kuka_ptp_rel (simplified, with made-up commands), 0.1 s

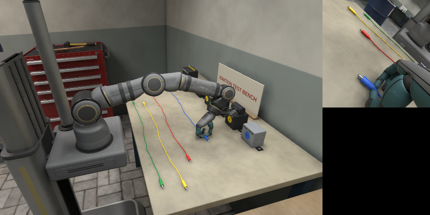R joints -5 72 -23 38 9 108 169, 518 -67 -3, 1 -11 -99, -100 -6 0, 0, tips 14 29 90, 16 46 92, 5 37 62. Torso joints 493. Base. Camera 170 -705 535, 21 85 -47, 97 -26 -3

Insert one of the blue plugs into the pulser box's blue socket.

PTP_REL {A1 0.07, A2 -0.85, A3 0.21, A4 -0.10, A5 -0.82, A6 0.69, A7 -0.63}
SET_thumb({thumb_x 1.0, thumb_y 5.3, thumb_z -1.8})
SET_index({index_x 1.0, index_y -4.4, index_z -1.7})
SET_middle({middle_x 0.0, middle_y 0.0, middle_z -2.1})
